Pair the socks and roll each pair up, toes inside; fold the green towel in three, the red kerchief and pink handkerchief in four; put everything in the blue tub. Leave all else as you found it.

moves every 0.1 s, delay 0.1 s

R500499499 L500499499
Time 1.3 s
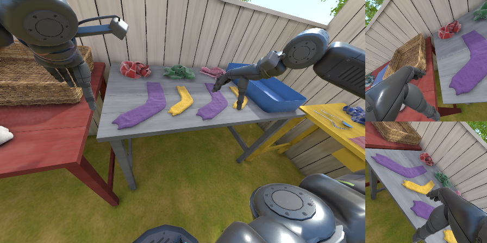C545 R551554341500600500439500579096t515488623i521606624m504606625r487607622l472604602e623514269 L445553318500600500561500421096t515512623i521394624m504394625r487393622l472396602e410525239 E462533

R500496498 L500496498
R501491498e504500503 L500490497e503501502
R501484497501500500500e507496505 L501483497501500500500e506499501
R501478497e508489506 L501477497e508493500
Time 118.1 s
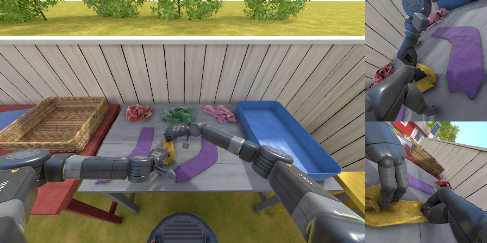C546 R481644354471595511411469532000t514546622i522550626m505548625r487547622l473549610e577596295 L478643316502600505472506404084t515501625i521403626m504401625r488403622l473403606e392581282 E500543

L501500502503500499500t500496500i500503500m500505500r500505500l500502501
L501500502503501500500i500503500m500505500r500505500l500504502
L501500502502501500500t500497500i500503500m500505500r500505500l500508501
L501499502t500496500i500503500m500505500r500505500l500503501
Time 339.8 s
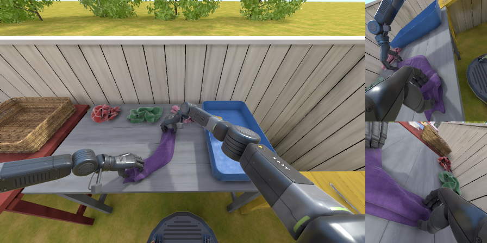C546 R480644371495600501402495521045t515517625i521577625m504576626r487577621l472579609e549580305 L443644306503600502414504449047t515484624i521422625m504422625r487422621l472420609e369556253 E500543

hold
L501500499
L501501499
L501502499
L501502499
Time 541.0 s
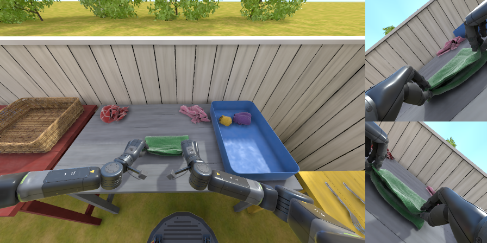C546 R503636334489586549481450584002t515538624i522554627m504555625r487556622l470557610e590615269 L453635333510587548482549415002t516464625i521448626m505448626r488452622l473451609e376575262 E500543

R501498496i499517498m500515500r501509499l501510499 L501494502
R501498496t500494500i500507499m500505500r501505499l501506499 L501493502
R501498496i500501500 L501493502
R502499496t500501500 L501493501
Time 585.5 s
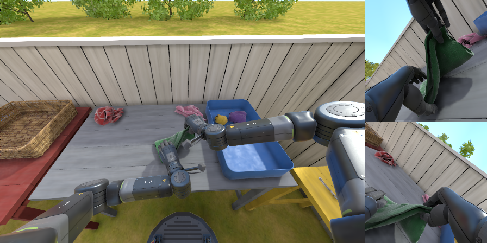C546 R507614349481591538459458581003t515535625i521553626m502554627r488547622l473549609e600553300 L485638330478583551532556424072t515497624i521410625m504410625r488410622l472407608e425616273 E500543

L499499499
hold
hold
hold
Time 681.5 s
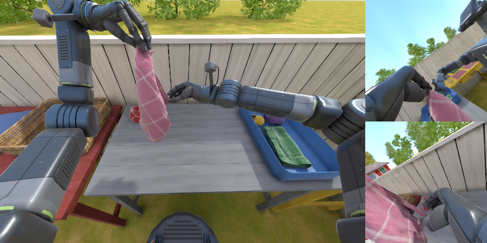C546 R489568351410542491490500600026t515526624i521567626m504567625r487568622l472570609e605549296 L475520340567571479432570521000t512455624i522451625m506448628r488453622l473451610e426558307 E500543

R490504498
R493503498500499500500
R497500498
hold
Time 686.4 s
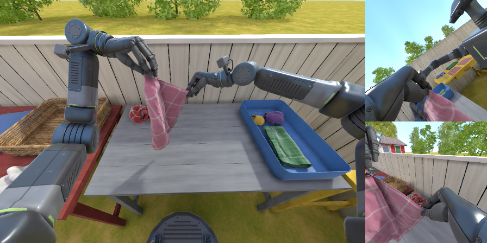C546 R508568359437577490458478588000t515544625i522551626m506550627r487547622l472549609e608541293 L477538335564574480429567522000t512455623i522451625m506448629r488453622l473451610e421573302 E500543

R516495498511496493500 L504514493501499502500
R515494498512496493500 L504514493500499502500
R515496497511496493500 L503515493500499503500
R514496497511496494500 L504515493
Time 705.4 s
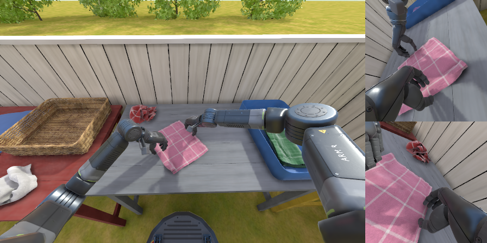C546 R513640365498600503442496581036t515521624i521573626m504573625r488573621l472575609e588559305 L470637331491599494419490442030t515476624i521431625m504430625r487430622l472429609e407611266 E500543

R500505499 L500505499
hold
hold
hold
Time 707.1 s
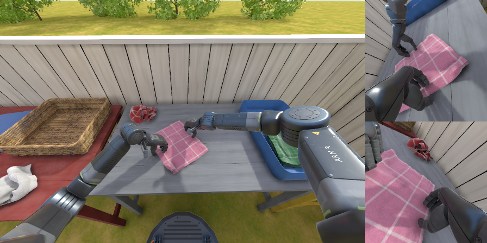C546 R513644366498600503442496581036t515521624i521573626m504573625r488573621l472575609e586561305 L470642332491599494419490442030t515476624i521431625m504430625r487430622l472429609e407612264 E500543

R501501499
R501501499 L500500499
hold
hold
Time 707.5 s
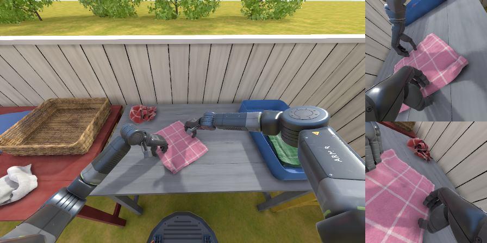C546 R513644366498600503442496581037t515521624i521573626m504573625r488573621l472575609e586561306 L470643332491599494419490442030t515476624i521431625m504430625r487430622l472429609e407613264 E500543

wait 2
L500500499
L498500498
L497500497
Rt499500500 L495499495
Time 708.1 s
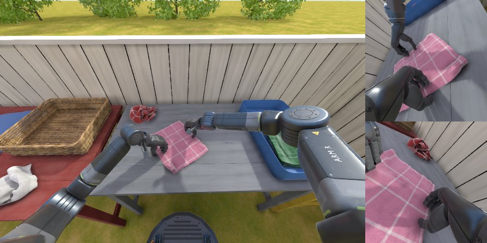C546 R513644366498600503442497581037t515521624i521573626m504573625r488573621l472575609e586561306 L470643331491599494419490442030t515476624i521431625m504430625r487430622l472429609e407613264 E500543

L494499494
L493499494
Rt499501500 L492499494
L492499494
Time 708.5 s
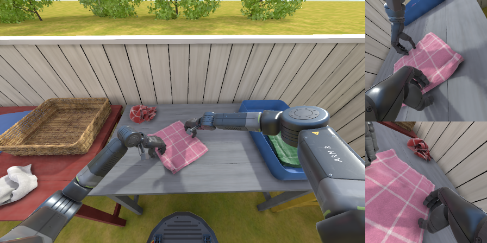C546 R513644366498600503442497581037t515521624i521573626m504573625r488573621l472575609e586561306 L468643329491599494419490442030t515476624i521431625m504430625r487430622l472429609e405612262 E500543

L492499493
L492499493
L492499493
L492499494
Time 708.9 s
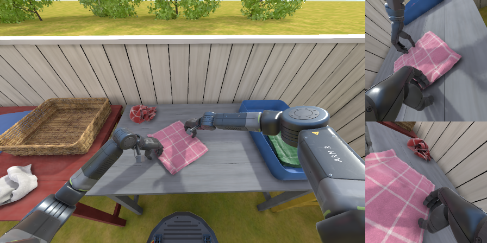C546 R513644366498600503442497581036t515521624i521573626m504573625r488573621l472575609e586561306 L464643327491599494419490442030t515476624i521431625m504430625r487430622l472429609e401612259 E500543

L492499494
L492499494
L493499494
L494499494
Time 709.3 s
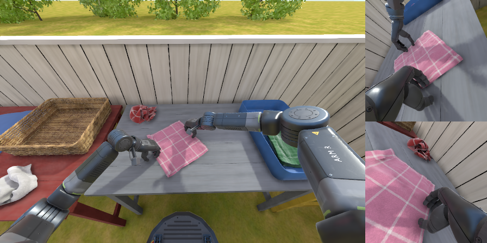C546 R513644366498600503442497581036t515521624i521573626m504573625r488573621l472575609e586561306 L460643325491599494419490442030t515476624i521431625m504430625r487430622l472429609e398611256 E500543

Rt500501501 L495499495
hold
L499499499
hold
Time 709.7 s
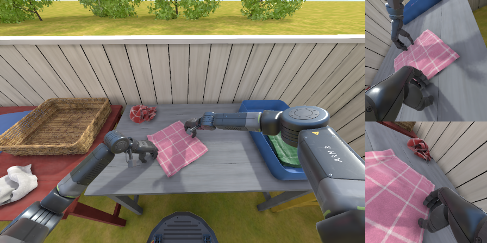C546 R513644366498600503442497581036t515521625i521573626m504573625r488573621l472575609e586561306 L458643323491599494419490442030t515476624i521431625m504430625r487430622l472429609e396610254 E500543

hold
Rt500500499 L500496499
L501493500
L503491505
L506491510
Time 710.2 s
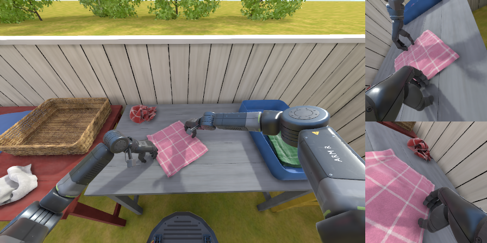C546 R513644366498600503442497581036t515521624i521573626m504573625r488573621l472575609e586561306 L458642323491599494419490442030t515476624i521431625m504430625r487430622l472429609e396610254 E500543

L509494515
L510498518
L510502517
L508504514
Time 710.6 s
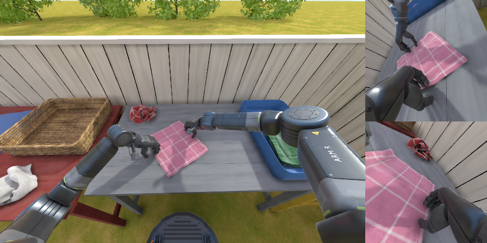C546 R513644366498600503442497581037t515521624i521573626m504573625r488573621l472575609e586561306 L461640329491599494419490442030t515476624i521431625m504430625r487430622l472429609e400610260 E500543

L505505508
L502505502
L500505499
L500504499
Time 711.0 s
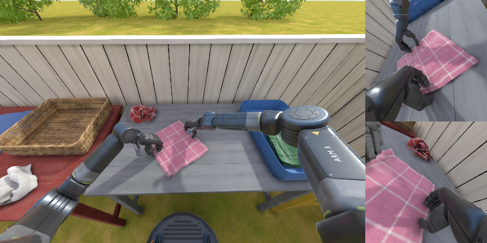C546 R513644366498600503442497581037t515521624i521573626m504573625r488573621l472575609e586561306 L463642333491599494419490442030t515476624i521431625m504430625r487430622l472429609e403610263 E500543

hold
L500500499
L499500498
L497500497
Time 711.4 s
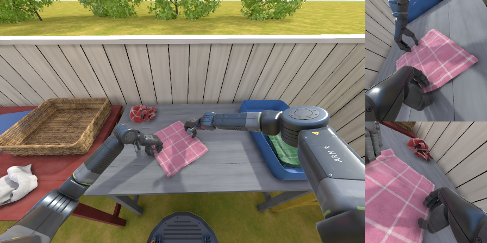C546 R513644366498600503442497581037t515521624i521573626m504573625r488573621l472575609e586561306 L463643333491599494419490442030t515476624i521431625m504431625r487430622l472428609e403611263 E500543

L495500495
L494500494i500500501
Rt499501501 L493500494
L492500494
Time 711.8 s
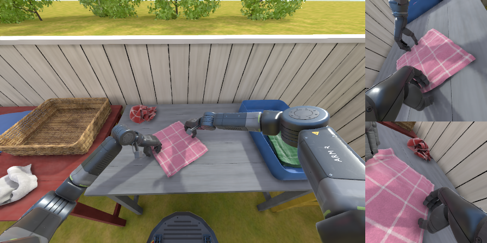C546 R513644366498600503442497581036t515521624i521573626m504573625r488573621l472575609e586561306 L462643332492600495419490442031t515476624i521430625m504431625r487430622l472429609e401610261 E500543

L491501493
L491501493
L491501493i500502499
L492501493i500503499e496501492
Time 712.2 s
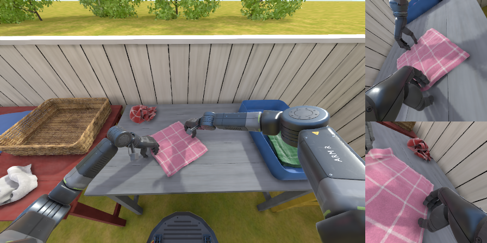C546 R513644366498600503442497581036t515522625i521573626m504573625r488573621l472575609e586561306 L458643329492600495419490442031t515476624i521429626m504431625r487430622l472429609e398610258 E500543

Rt499500499 L492501493
L492500494
L491500494
R501501500 L491501493i500504499
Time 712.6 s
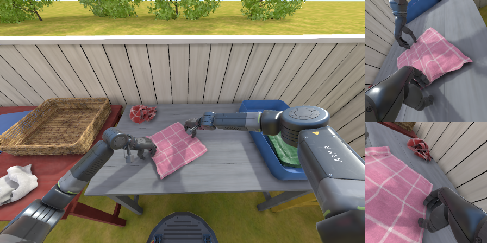C546 R512644366498600503442497581036t515522624i521573626m504573625r488573621l472575609e586561306 L455643327492600495419490442031t515476624i521429626m504431625r487430622l472429609e396609255 E500543

L492501493
Rt498499500 L493500494i500505499
L496500496i500502500
Li500499500
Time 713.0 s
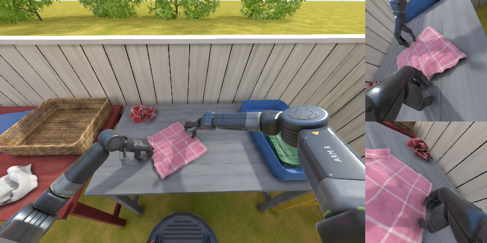C546 R512644366498600503442497581036t515522624i521573626m504573625r488573621l472575609e586561306 L452643325492599494419490442029t515476624i521433625m504431625r487430622l472428609e394608252 E500543

hold
Li500498500
hold
Rt499499501
L500497501i500499501
L500492502500501500500
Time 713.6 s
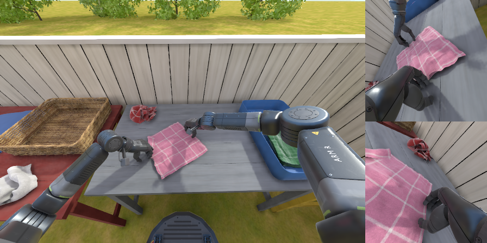C546 R512644366498600503442497581036t515522624i521573626m504573625r488573621l472575609e586561306 L452643324491599494419490442030t515476624i521431625m504431625r487430622l472428609e394608252 E500543

L501488506500503500500
L501487510499505500500
L502489515499506500500
Rt498498500 L503494519500506500500
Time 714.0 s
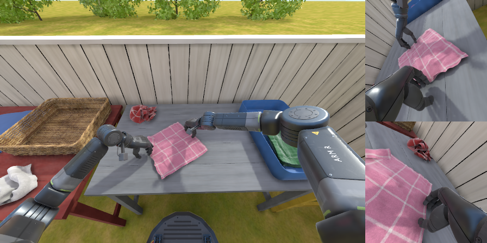C546 R513644366498600503442497581036t515522625i521573626m504573625r488573621l472575609e586561306 L452639328491599494416489446030t515476624i521431626m504431625r487430622l472428609e394607256 E500543

L503498521500505500500
L504499522500504500500
L504499522500504500500
L504498521501504500500
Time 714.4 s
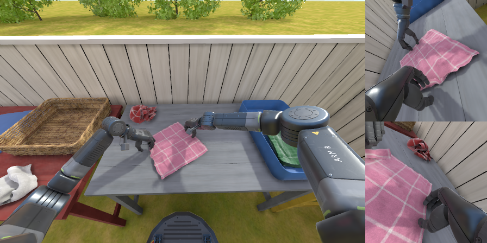C546 R512644366498600503442497581036t515521625i521573626m504573625r488573621l472575609e586561306 L453639337491599494413489452030t515476624i521431626m504431625r487430622l472428609e398606264 E500543

L504498521501504500500
L505499521500504500500
L504501520500504500500
Rt499498499 L503503519501505500500
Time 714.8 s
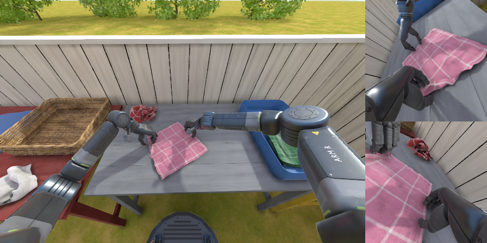C546 R512644366498600503442497581036t515521625i521573626m504573625r488573621l472575609e586561306 L454639346491599495410489458030t515476624i521431626m504431625r487430622l472428609e403604272 E500543

L502506513
L501509507
L500509501
Rt500501501i500498500m500499500r500495500l500496500 L500506499
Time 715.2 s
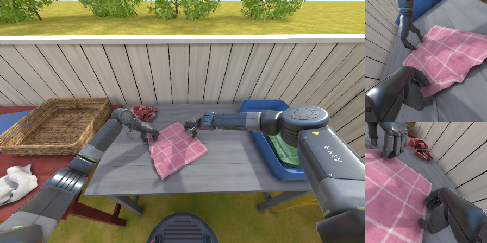C546 R512644366498600503442497581037t515521624i521573626m504573625r488573621l472575609e586561305 L454642351491599496408490461030t515476624i521431626m504431625r487430622l472428609e407603276 E500543

Rt501506500i500495499m500498500r500494500l500494500 L501503499
Rt501507499
Rt501506499m500498499r500496500l500496500 L499500499
Rt500502500m500498500 L497500498i500499500
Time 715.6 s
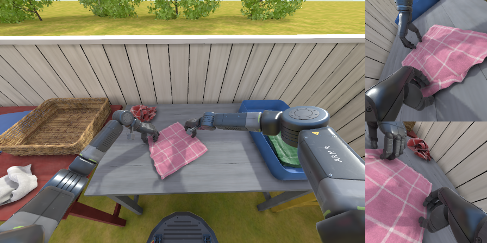C546 R513644366498600503442497581029t515526623i521568625m504571625r488567621l472569609e586561306 L454643351491599496408490461030t515476624i521432626m504431625r487430622l472428609e407604276 E500543

Rt500499501m500499500r500498500l500498500 L495500497
Rt500498501 L493500496
Rr500498500l500498500 L490500495
Rm500499500 L489500495
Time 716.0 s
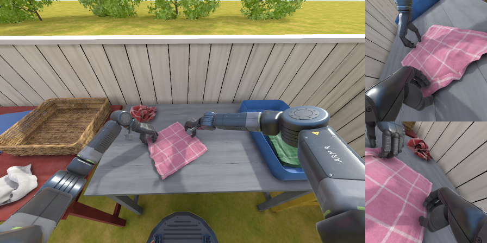C546 R513644366498600503442497581027t515527624i521568625m504570625r488565621l472567609e586561305 L453643350491600496408490461030t515476624i521430626m504431625r487430622l472428609e406604275 E500543

L488500494
Rt499494501i500504501m500503500r500509500l500509500 L489500494
Rt499493501 L489500494
Rt499492501 L489500495i500501499
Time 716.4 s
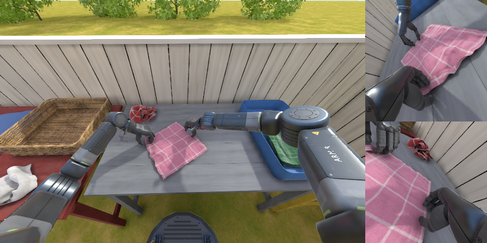C546 R513644366498600503442496581030t515526624i521570625m504570625r488568621l472570610e586561305 L448643348491600496408490461031t515476624i521430626m504431625r487430622l472428609e403604272 E500543

L489500495
Rt500494501i500501500 L489500495
Rt500494500 L489500494
L489500494i500500501
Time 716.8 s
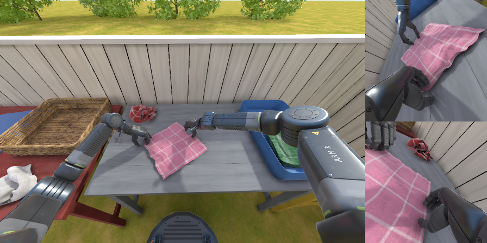C546 R512644366498600503442496581036t515521624i521572626m504572625r488573621l472575609e586561305 L443643346491600496409490461030t515476624i521431625m504430625r487430622l472428609e400603270 E500543

L489499495
L488500495
Rt499497501 L489500495
Rt499498501 L489500495
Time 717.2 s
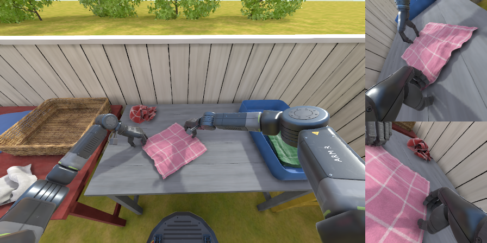C546 R512644366498600503442496581038t516519624i521572626m504572625r488573621l472575609e586561306 L439643345491600496408490461031t515476624i521430626m504430625r487430622l472428609e397603267 E500543

L489499495i500502500
Rt498499501 L490496495
Rt498499500 L493492496i500503499
L496487497i500501500
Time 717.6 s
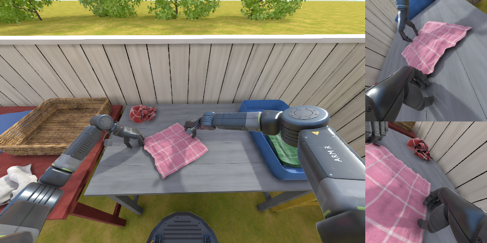C546 R512644366498600503442496581038t515520625i521572626m504572625r488573621l472575609e586561306 L435643343491599496409490461030t515476624i521431626m504430625r487430622l472428609e395602265 E500543

L499488498i500499500
Rt499500500 L500493499
hold
hold
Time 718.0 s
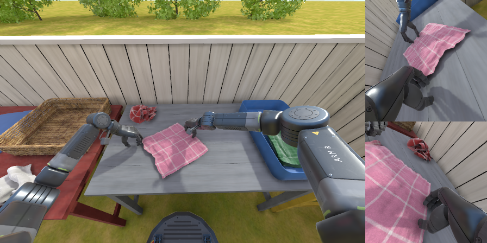C546 R513644366498600503442497581038t515520625i521572626m504572625r488573621l472575609e586561306 L433639342491599496409490461030t515476624i521431626m504430625r487430622l472428609e393600265 E500543

Rt499501500
L503497499500499500500t500503500i500497500m500497500r500497500l500497500
L506495499500496500500
Rt499501500 L509493498501491500500
L512492496501486499500
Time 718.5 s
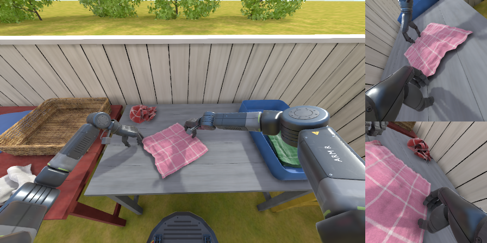C546 R513644366498600503442497581037t515520625i521572626m504572625r488573621l472575609e586561306 L435638342491599496410490457035t515478624i521428626m504428625r487428622l472426609e393600265 E500543

Rt499502500 L514491495501484499500
L515490496502483499500
L515491496502483499500
L515492497502483498500
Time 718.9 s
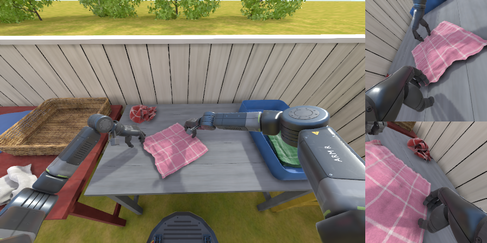C546 R513644366498600503442497581037t515521625i521572626m504572625r488573621l472575609e586561306 L440635341493600496423492437036t515479624i521428626m504427625r487427622l472426609e393602262 E500543

L514493496501483498500
L513493496501483499500
L514494496502483499500
L514495497502483499500
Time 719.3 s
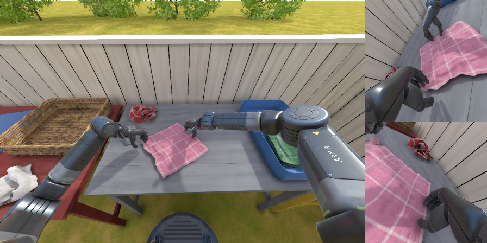C546 R513644366498600503442497581036t515521625i521572626m504572625r488573621l472575609e586561306 L446632340496600497440495420036t515479624i521428626m504427625r487427622l472426609e394605259 E500543

L513496496501484499500
Rt499502499 L513496496501484499500
L513497496502483499500
L513498497502483499500
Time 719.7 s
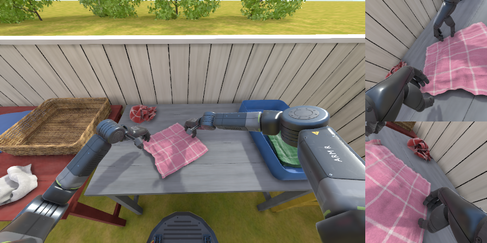C546 R513644366498600503442497581036t515522624i521572626m504572625r488573621l472575609e586561306 L451631338499600498461498408036t515479624i521428626m504427625r487427622l472426609e398609258 E500543

L513500496501483499500
L514500497501484500500
Rt500500501 L514500497501483500500
L515500497501483500500
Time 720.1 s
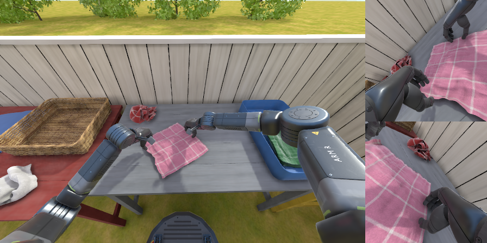C546 R513644366498600503442497581035t514522624i521572626m504572625r488573621l472575609e586561306 L457631338500600500485500401036t515479624i521428626m504427625r487427622l472426609e405614258 E500543

L515501497500483500500
Rt500499500 L515502497500484501500
L514503498501483501500
Rt501499500 L513504498501483501500
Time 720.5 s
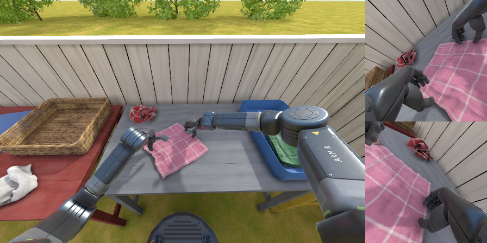C546 R513644366498600503442497581035t515522624i521572626m504572625r488573621l472575609e586561306 L463632337500600501510501400036t515479624i521428626m504427625r487427622l472426609e415619261 E500543

L512504497501483500500
L511504497501484500500
L509506496501484500500
Rt500498501 L507506496501483501500
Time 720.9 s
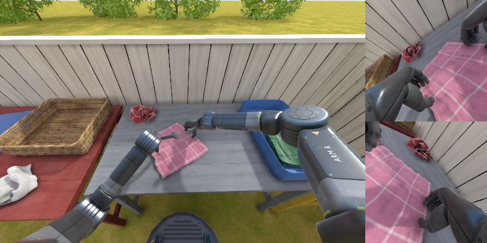C546 R513644366498600503442497581035t515522624i521572626m504572625r488573621l472575609e586561306 L467634336499600502534502406036t515479624i521428626m504427625r487427622l472426609e425622262 E500543

L503509495500486501500
L498513495500491500500
Rt500498500 L492515493500495500500
L488514491
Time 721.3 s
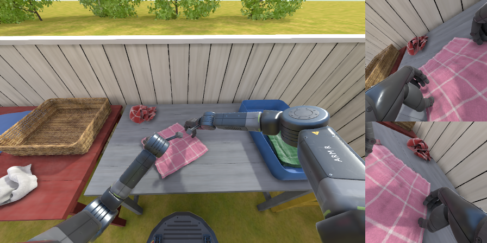C546 R512644366498600503442496581035t515522625i521572626m504572625r488573621l472575609e586561306 L468639334499600502550503413036t515479624i521428626m504427625r487427622l472426609e431624260 E500543

L486510491
Rt500498500 L488505492
L492501494
Rt500497500
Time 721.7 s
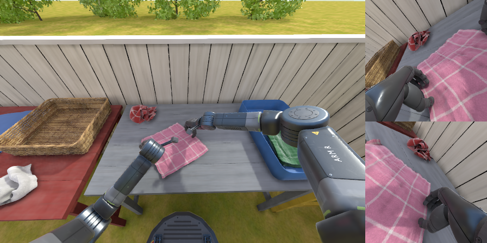C546 R513644366498600503442497581036t515522624i521572626m504572625r488573621l472575609e586561306 L463643331498600502551503414036t515479624i521428626m504427625r487427622l472426609e427626255 E500543

hold
hold
R500498498
R500496498 L500500499
R499495497t500498501
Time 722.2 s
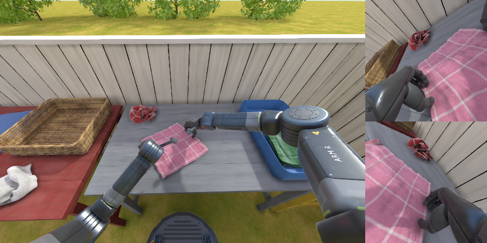C546 R512644366498600503442497581037t515520624i521572626m504572625r488573621l472575609e586561306 L462643331498600502551503414036t515479624i521428626m504427625r487427622l472426609e426626254 E500543

R498495496t500501500 L500501499
R497497495t500502500
R496500495
R498502496
